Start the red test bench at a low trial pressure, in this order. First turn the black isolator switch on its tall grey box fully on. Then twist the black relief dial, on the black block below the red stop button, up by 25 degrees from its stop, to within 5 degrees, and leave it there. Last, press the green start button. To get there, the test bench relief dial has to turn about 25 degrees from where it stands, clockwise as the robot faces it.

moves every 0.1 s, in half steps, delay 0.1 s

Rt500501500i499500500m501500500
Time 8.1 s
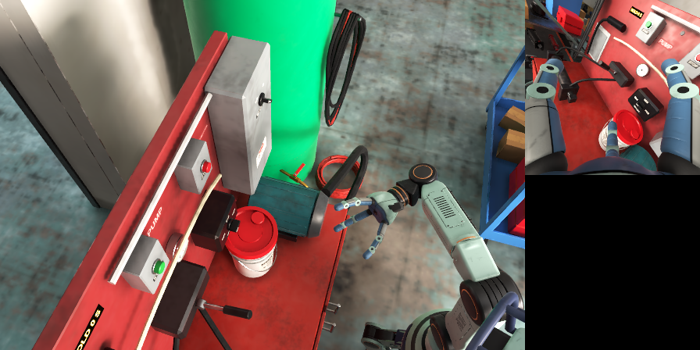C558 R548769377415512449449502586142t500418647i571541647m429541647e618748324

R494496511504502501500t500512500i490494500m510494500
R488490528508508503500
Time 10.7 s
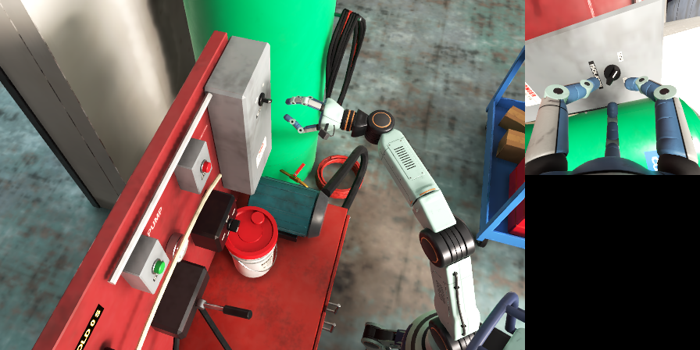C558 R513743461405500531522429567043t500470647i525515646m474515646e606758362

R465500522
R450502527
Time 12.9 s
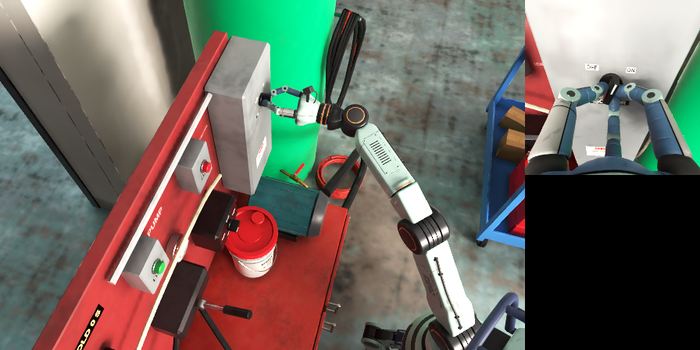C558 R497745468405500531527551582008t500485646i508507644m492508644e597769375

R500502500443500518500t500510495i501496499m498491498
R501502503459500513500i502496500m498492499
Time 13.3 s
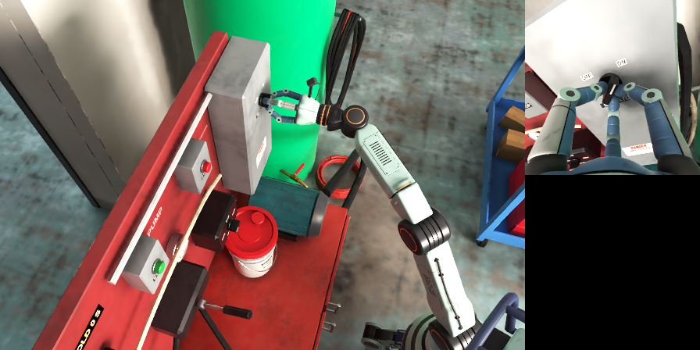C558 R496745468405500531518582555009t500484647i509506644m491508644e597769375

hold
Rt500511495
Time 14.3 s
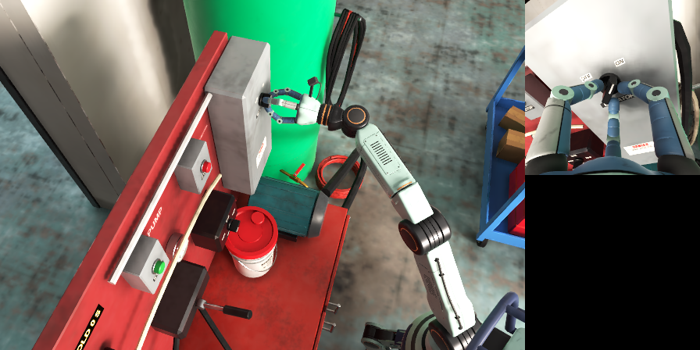C558 R497745468405500531518582554030t500474647i518510645m482512645e597768375

hold
R503500499i503502501
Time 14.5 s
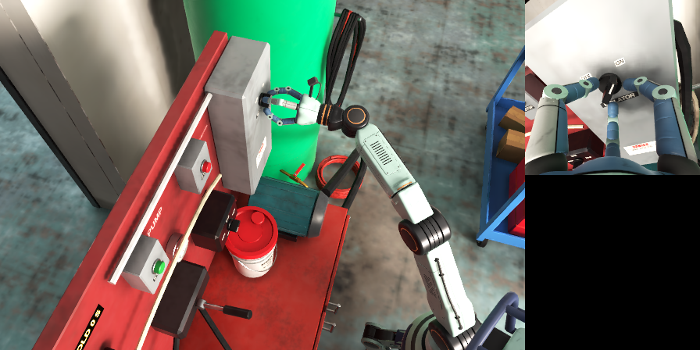C558 R497745468405500531518582555042t500470646i524513646m476515646e597768375

R520502490498500499500
R540506478496500499500i501501500
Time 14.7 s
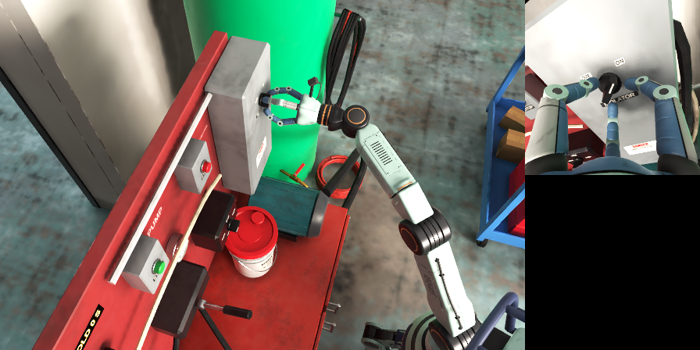C558 R498745468405500531518582554043t500470647i525514647m475515646e598768374

R553522457492498499500
R553544440487498500500
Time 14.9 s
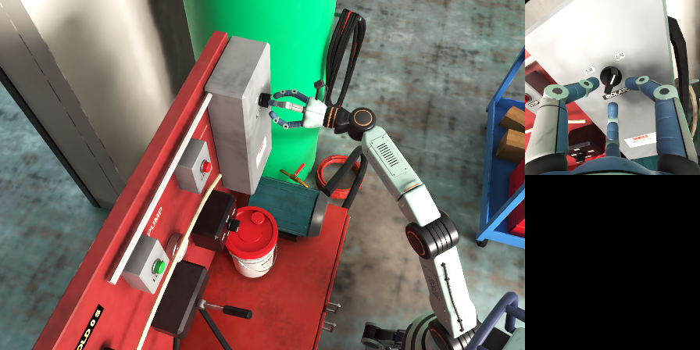C558 R503746464405501531518583553044t500470647i526515647m475515646e600764370

R528562427485496501500
R502574422482494502500
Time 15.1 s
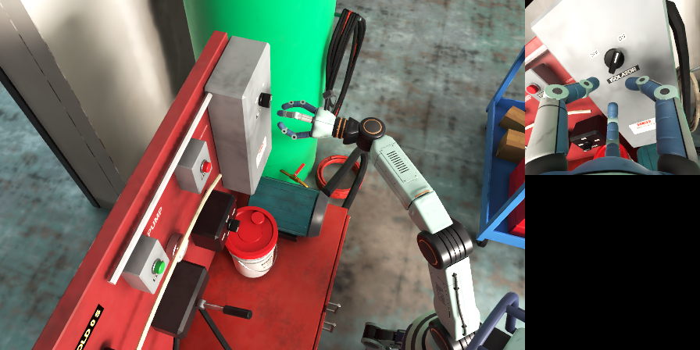C558 R508752457405501531517586549044t500470647i526515647m475515646e604758361

R485580423480494502500
R480582425480496504500
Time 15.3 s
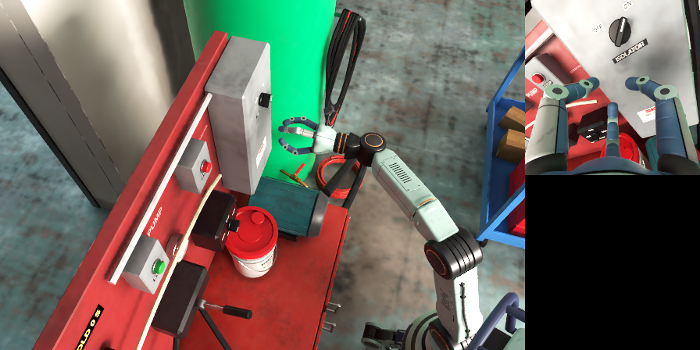C558 R508760448404502528514589543044t500470647i526515647m475515646e607755354

R478582424482498504500
R475580426482498502500
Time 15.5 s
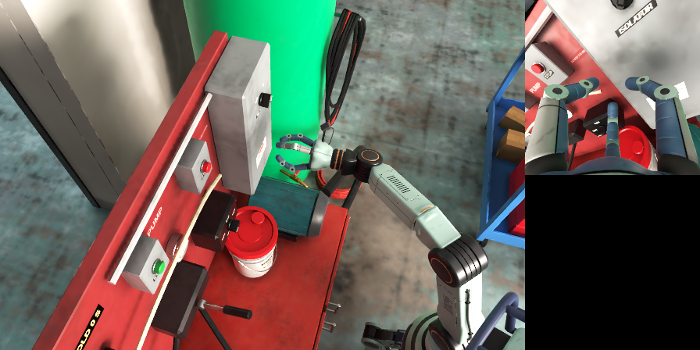C558 R505769440404502528512592536044t500470647i526515647m475515646e608753349

R474578428480496502500
R474578428480496504500
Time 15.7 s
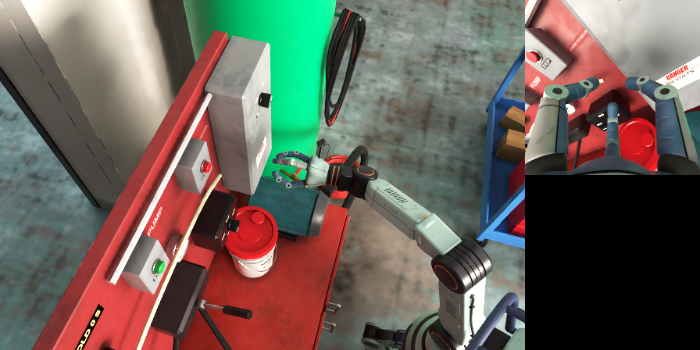C558 R502778432404503527511595530044t500470647i526515647m475515646e608752345

R473580425478498503500
R473580427478498501500
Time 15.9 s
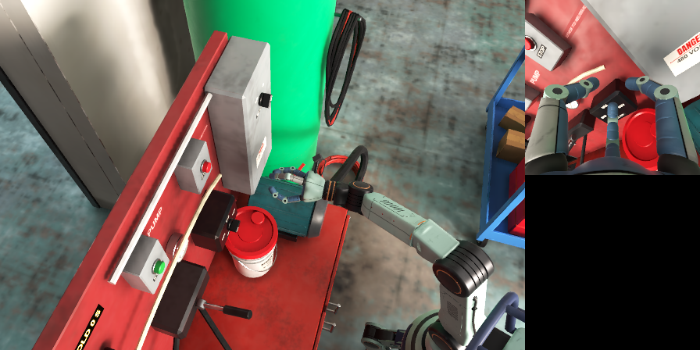C558 R499789421403503526509597521044t500470647i526515647m475515646e609752342

R473580427480498502500
R472580429480498502500
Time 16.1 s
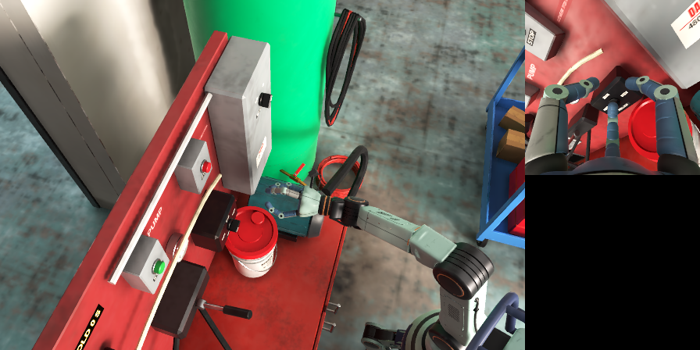C558 R497796415403504525508599515044t500470647i526515647m475515646e608752341

R469572436481498500500
R467564444483498500500
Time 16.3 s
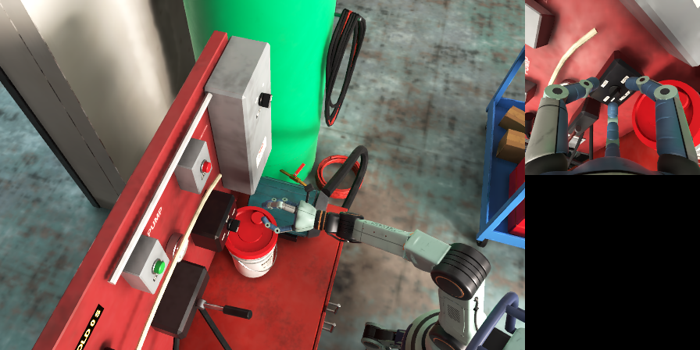C558 R493806406403506525508600506044t500470647i526515647m475515646e606752341

R468550457485500499500
R474536470489500500500
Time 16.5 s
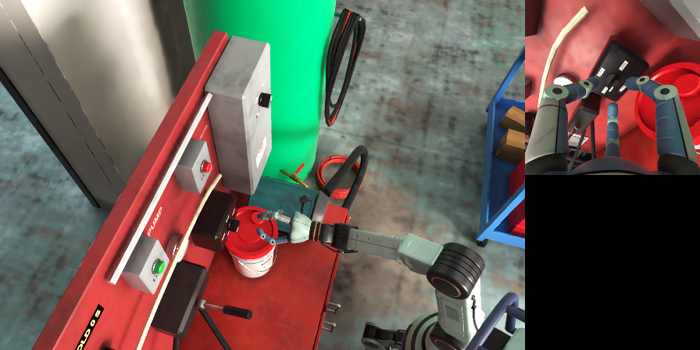C558 R489812401403507524507600501044t500470647i526515647m475515646e603753342

R486520485
hold
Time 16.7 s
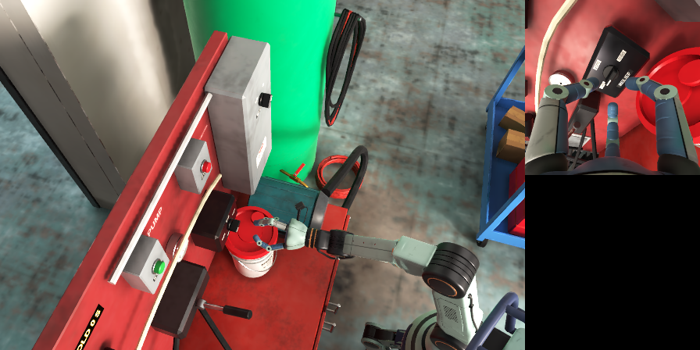C558 R487814399403507524507600498044t500470647i526515647m475515646e602754342

R500500500
hold
R498500499
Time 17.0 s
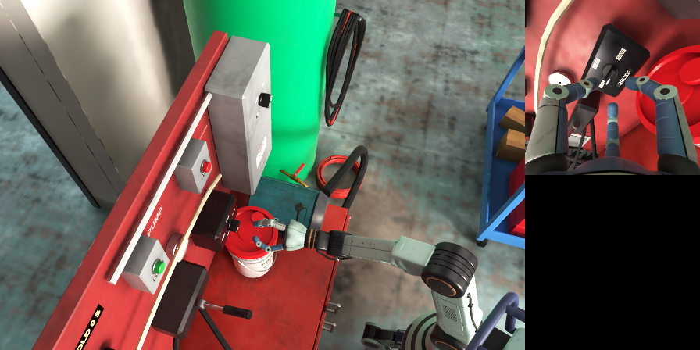C558 R487814399403507524507600498044t500470647i526515647m475515646e602754343

R478502501
R458504504
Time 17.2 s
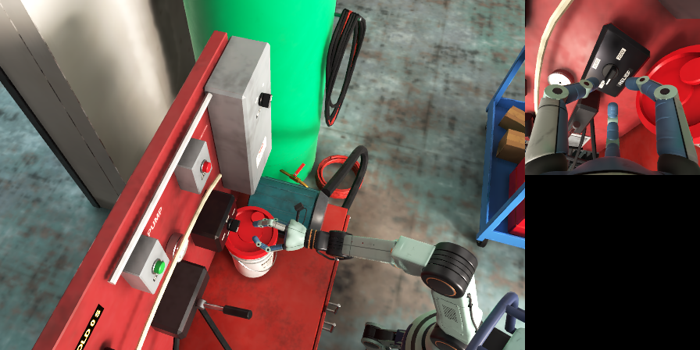C558 R487814399403507524507600498044t500470647i526515647m475515646e602754343

R444506508
R441506511t500505500i496498500m503498500
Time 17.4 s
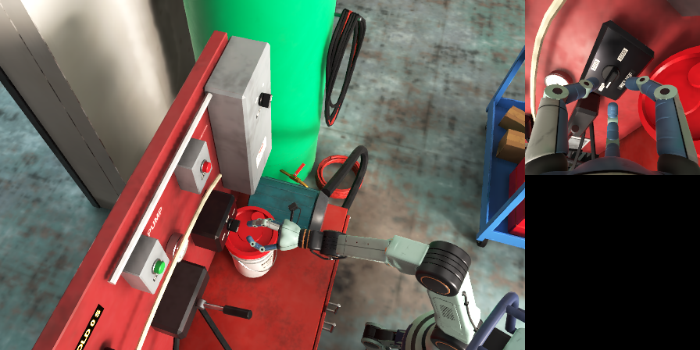C558 R481815399403507524507600498044t500470647i526515647m475515646e599755344

R450504510
R463502508t500509500i492495500m507495500
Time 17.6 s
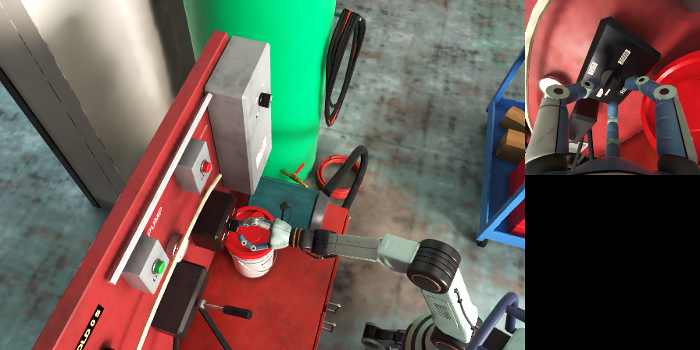C558 R474816400403507524507600498040t500472647i524514647m476515646e594758346

R477500507t500512500i490494500m509494500
R486500504t500506500i491495500m509494500
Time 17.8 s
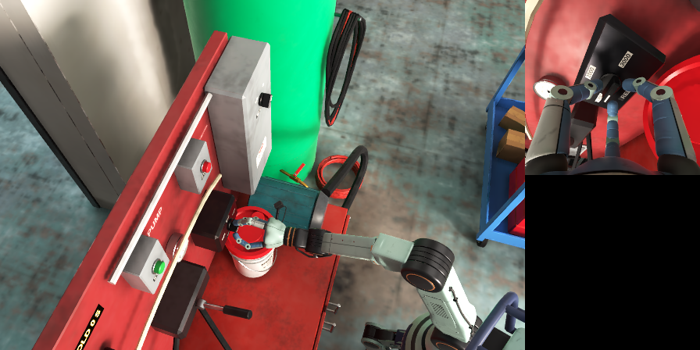C558 R471816401403507524507600499031t500477647i520512647m479512646e592759348

R493502502t500506500i495497500m504498500
Rt500501500i499499500m502499500
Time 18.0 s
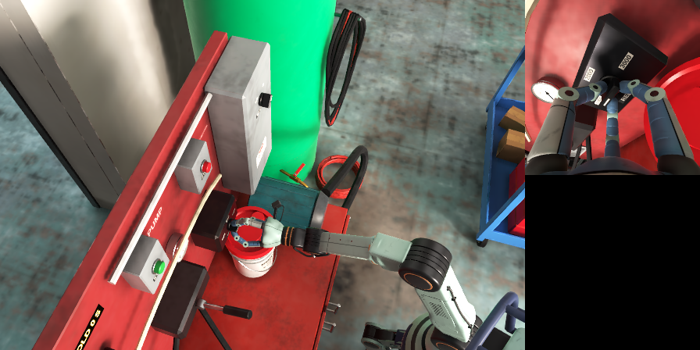C558 R470816402403507524507600498019t500483647i515509647m485509647e590760348

R498500499t500507497i493496496m506496497
Rt500511495i487492492m513492493
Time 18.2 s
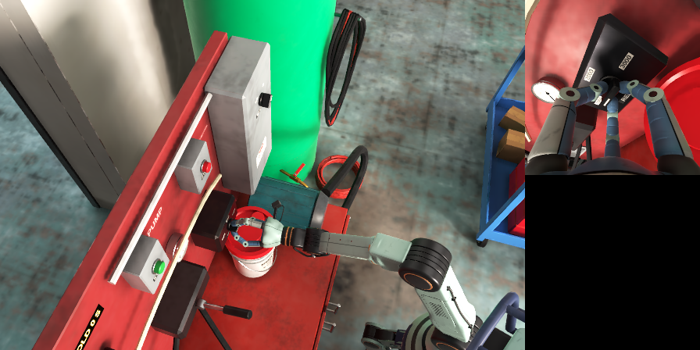C558 R470816402403507524507600499016t500484647i514508647m486509646e590760348

Rt500513494i485491491m514491492
Rt500511494i489492493m510493493
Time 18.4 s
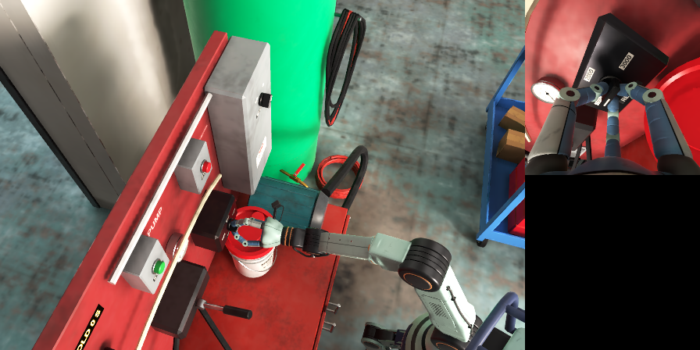C558 R470816402403507524507600499010t500485646i509508644m491508644e590760348

R500500500493500502500t500511495i493493495m507493495
R500500500480502504500t500510495i495493496m505494496
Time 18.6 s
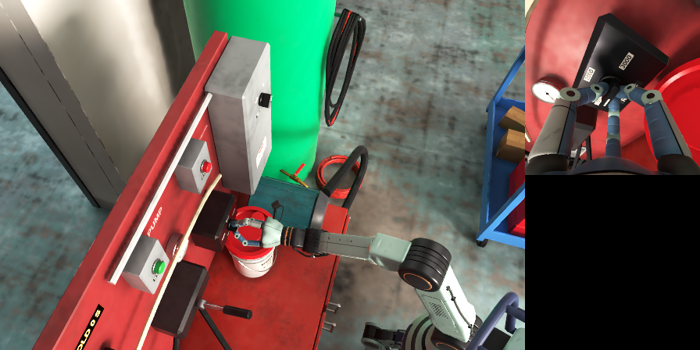C558 R470816402403507524507600498007t500485646i507507643m492508643e590760348

R501500498466502507500t500509496
R501500498449502512500i495494497m504494497
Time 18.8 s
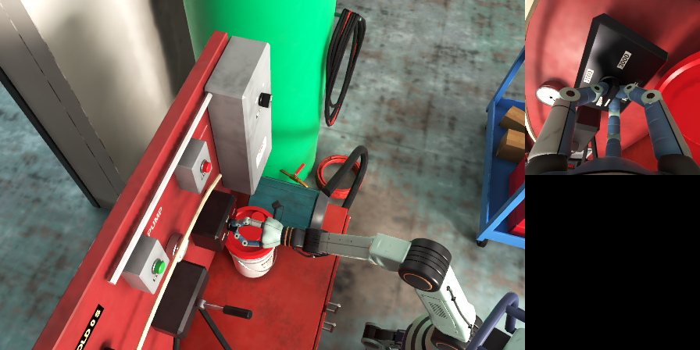C558 R470816402403507524505599488008t500485646i507507643m493508643e590760348

R501500498444504514500m503493497
R501500498456504510500
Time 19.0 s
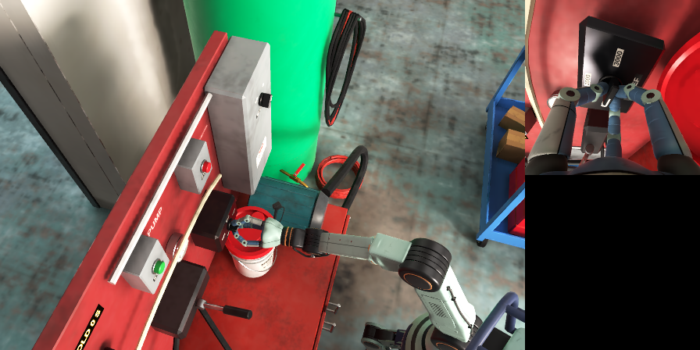C558 R470816401403507524499595468008t500485646i507507644m493509644e590760348

R500500500468502506500
R500500500486500504500t500509496i495496497m502493498
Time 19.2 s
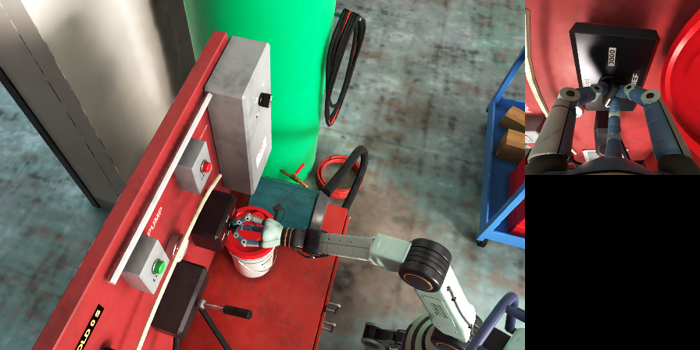C558 R470816401403507524495589454008t500485646i507507644m493508644e590760348

Rt500508497i496496497m501493498
hold
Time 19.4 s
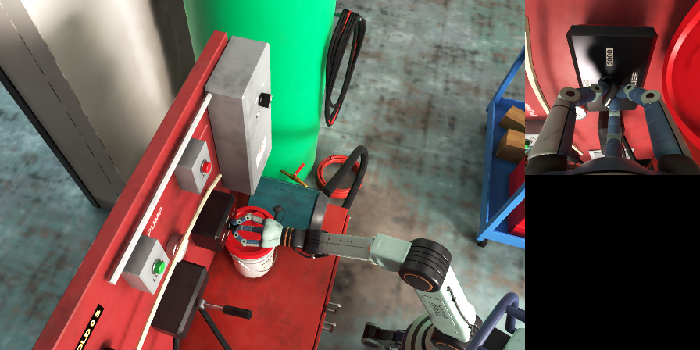C558 R470816401403507524494587451008t500485646i507507644m493508644e590760348

Ri497496498m501494498
Rt500504498i498498499m501497499
R503500499t500501500i499500500m500499500
Rt500498500i502501500m498501500
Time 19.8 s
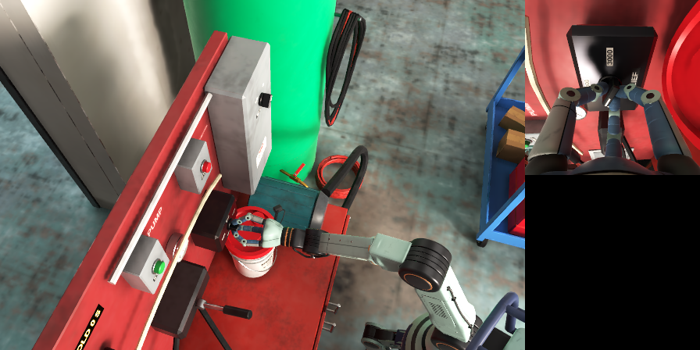C558 R470816401403507524494587451009t500484647i507508644m492509644e590760348

Rt500496500i504502500m496502500
Rt500491499i510505500m490504500
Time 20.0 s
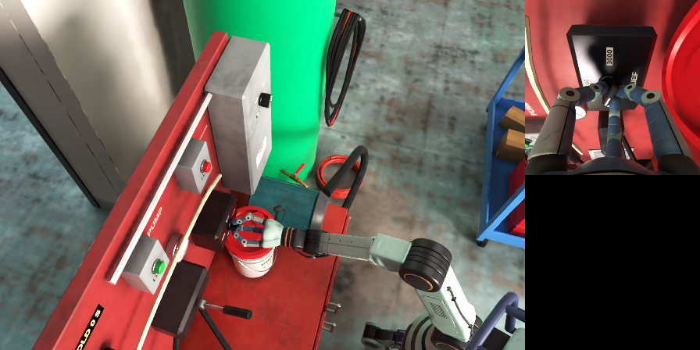C558 R470816401403507524494587451011t500483647i508508644m492509644e590760348

Rt500487500i515507502m483507502
Rt500490500i514505502m486505502
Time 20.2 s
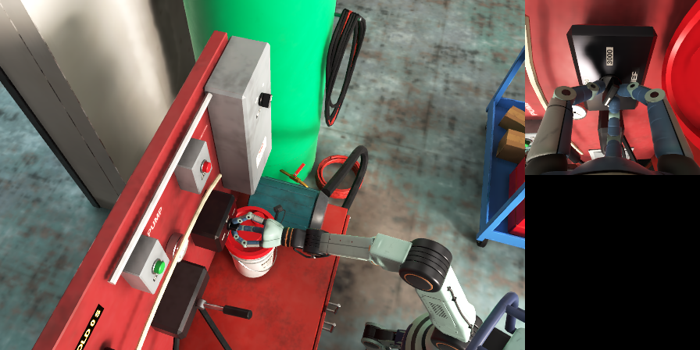C558 R470816401403507524494587451022t500477646i513511644m486511644e590760348

Rt500495500
Ri505501501m497500501
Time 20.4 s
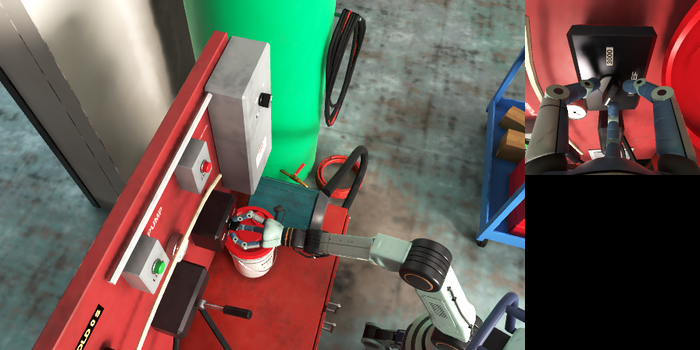C558 R470816401403507524494587451040t500470647i522514646m476515646e590760348

R510498495498500499500
R530496487497500497500
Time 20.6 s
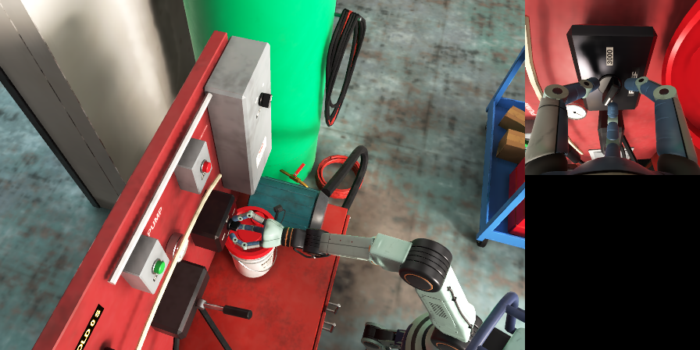C558 R470816401403507524494587451043t500470646i525515646m475515646e590760348

R545484473496498494500m499500500
R554464453493498495500
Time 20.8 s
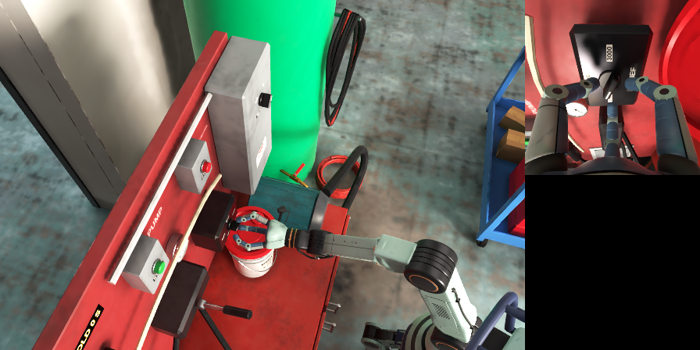C558 R474815399403509524496586450043t500470646i525515647m475515646e593758347

R546446440493496495500
R521432433493494495500
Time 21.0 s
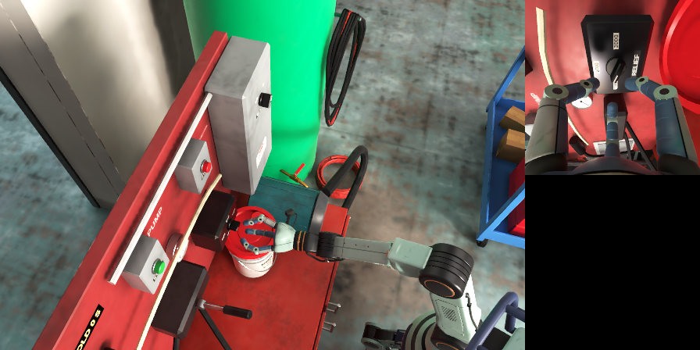C558 R480810393403511523497585448043t500470646i525515647m474515646e600754342

R500422432492494497500t500505500i496497500m504498500
R488418432492494499500
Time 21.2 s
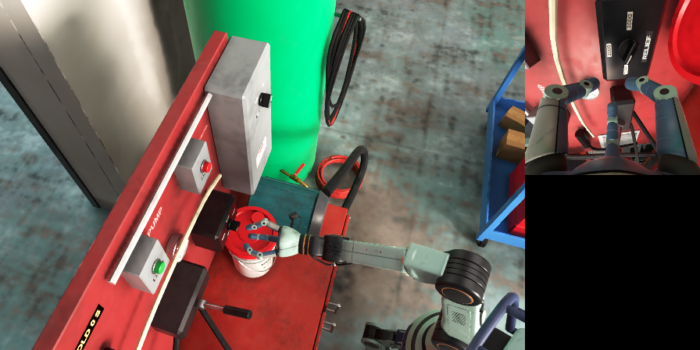C558 R481802386403513520500584445043t500470646i525515647m474515646e607751337

R484420435492496499500t500505500i496497500m504498500
R482418437492496499500t500505500i495498500m504498500
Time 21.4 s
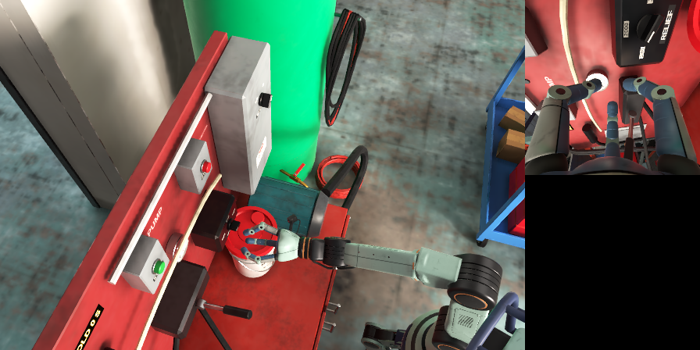C558 R480793378403514518501582443036t500474646i522513647m477513646e613750334

R482418437492496499500t500505500i495498500m504498500
R482418437492498499500t500505500i495498500m504498500
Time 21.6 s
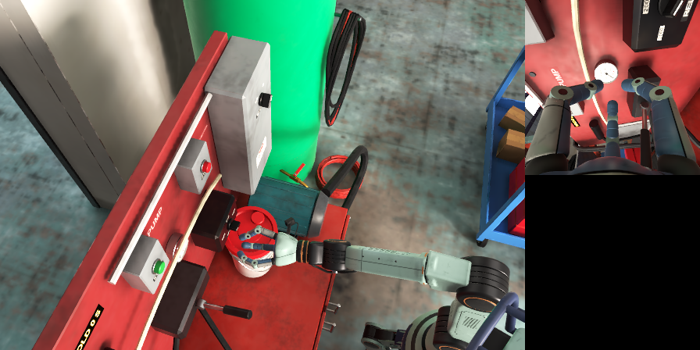C558 R478784371403514517502580440031t500477646i520511647m479512646e616749332

R481418434492498499500t500505500i495497500m504497500
R481418434492498499500t500505500i496497500m504497500
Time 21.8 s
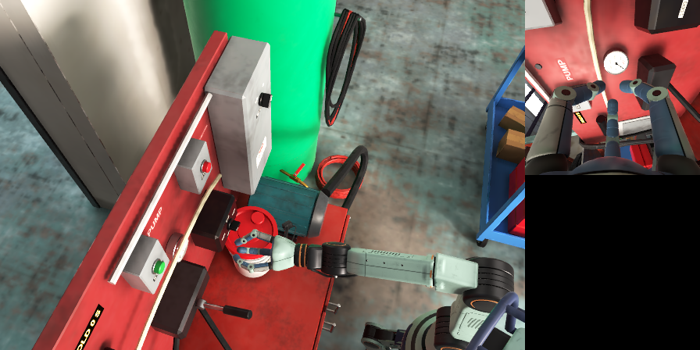C558 R475773363403516516502578437023t500481646i516510647m482511647e620748331

R480418436492500499500t500505500i495497500m504497500
R480420436494502500500t500505500i495497500m504498500
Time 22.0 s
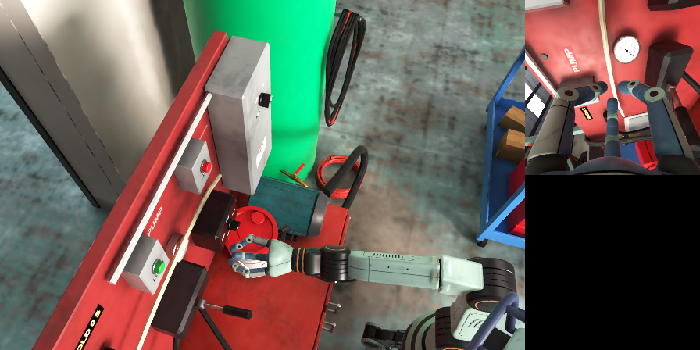C558 R473764356403516516502576435017t500484646i514508647m484509647e620748331

R478418435493502502500t500505500i495497500m504498500
R477420437492502504500t500505500i495497500m504498500
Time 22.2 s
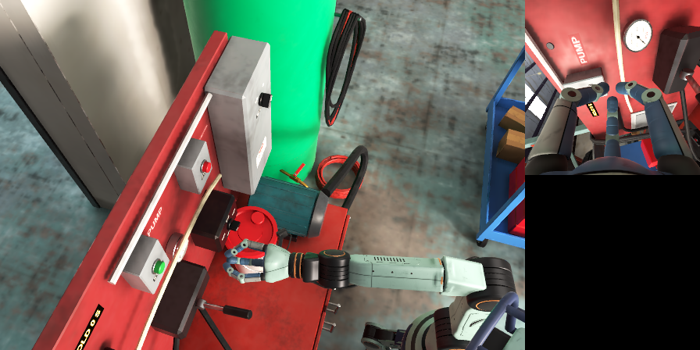C558 R471757350403517516502575434013t500487647i512507647m486508647e620748332

R474422440492502506500t500505500i495497500m504497500
R472428446494502506500t500505500i495497500m504497500
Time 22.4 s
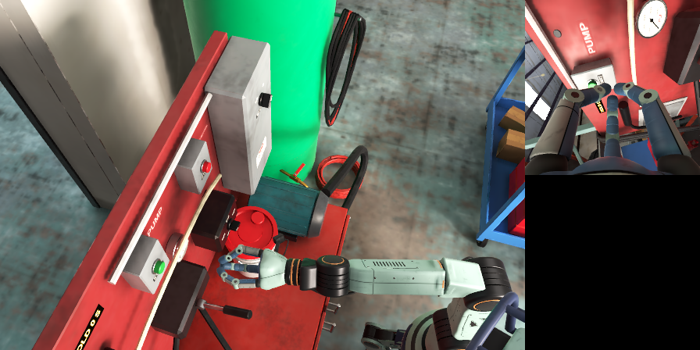C558 R468748343403516517500573432007t500490647i509505647m488507647e617749332

R473440457495504507500t500505500i495497499m505497500
R476456471496504505500t500504500m505498500
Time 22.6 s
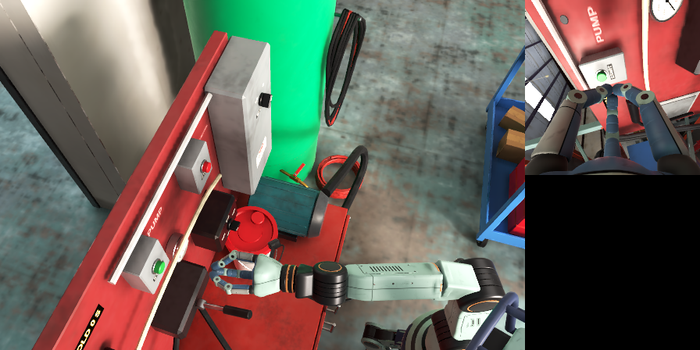C558 R465741338403514518498571430002t500492647i507504648m490505647e613750332

R483474481497502503500i497498499m505497500
R492488493499500504500t500504498i495496497m504498498
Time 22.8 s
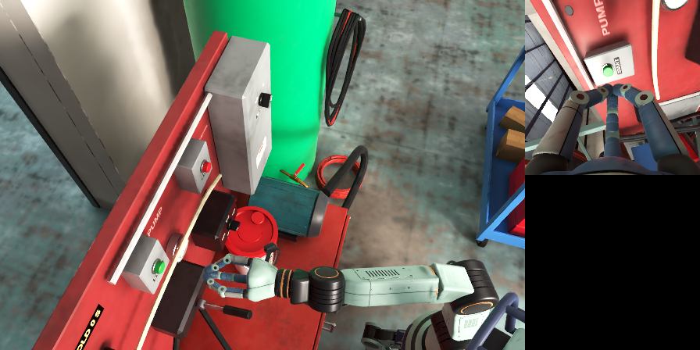C558 R463736335403513519496570429000t500493648i506504648m492505648e609750331

Rt500506497i493495496m506497496
hold
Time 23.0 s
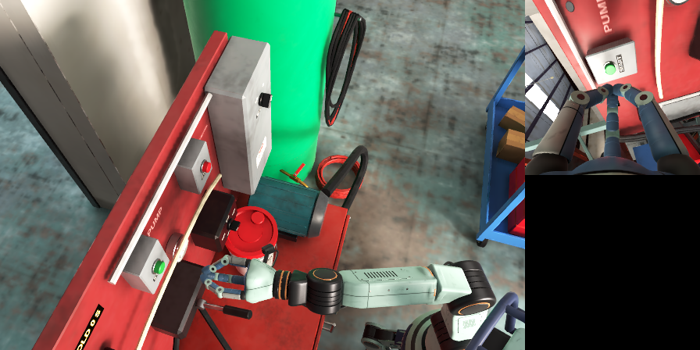C558 R462736334403512519495570429000t500493648i506504648m493504648e607751331

Ri493495496
R487500502
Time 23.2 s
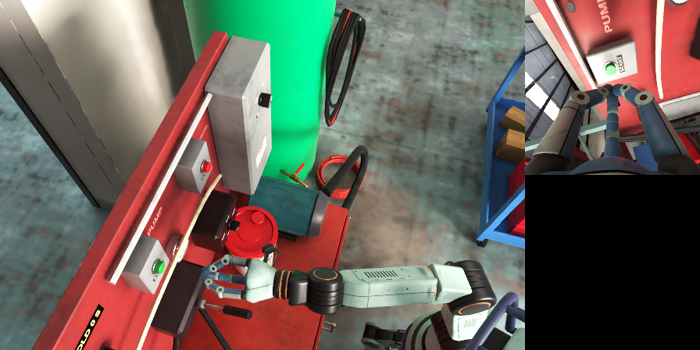C558 R462736334403512519495570429000t500494647i506504648m493504647e607751331

R458502504
R429506509
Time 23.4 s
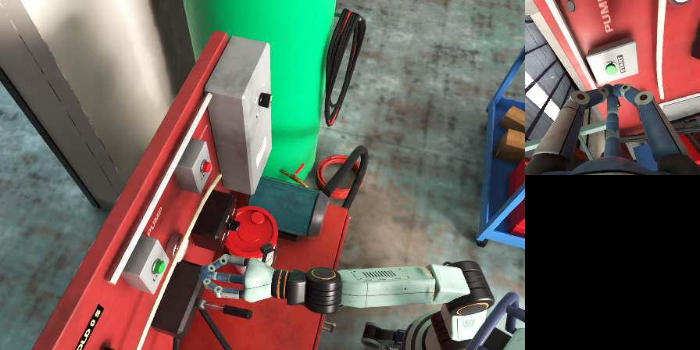C558 R460735335403512519495570429000t500494647i506504648m493504647e606751331

R411508511i493496496
R417508513t500505497
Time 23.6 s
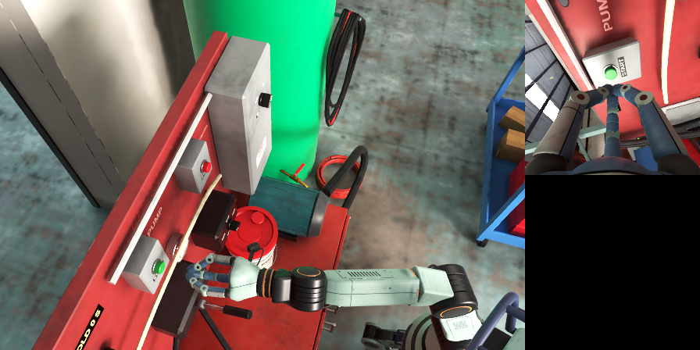C558 R451736336403513519495570429000t500494647i506504648m493504647e598754330

R436506514i494496496
R454502511
